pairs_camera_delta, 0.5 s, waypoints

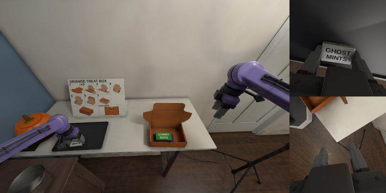R 361 75 495, -1 76 65, 37 -60 71, 50. L -434 290 631, 0 77 64, 99 -9 10, 69. Base. Camera 647, 0 -76 -64

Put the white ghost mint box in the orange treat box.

R: position x=+0 y=+0 z=+0 | L: position x=+24 y=-58 z=-49 rotation rx=+0.0 ry=+0.0 rz=+0.0 grip=-5 | base forward=+0 left=+0 turn_left=+0.0
